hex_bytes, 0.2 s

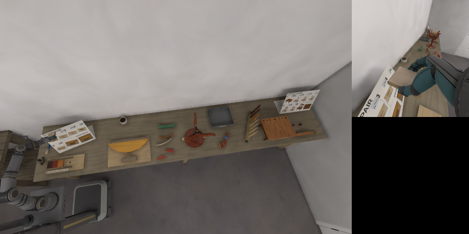R -1054 1350 384, -9 79 61, 99 0 15, 47, tips 13 8 104, 18 67 105, 4 68 105. Base. Camera 2521, 1 92 39, 100 -1 0

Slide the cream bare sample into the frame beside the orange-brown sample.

8007EF7FC8008008009B5800800800800800800800800800838AA9800
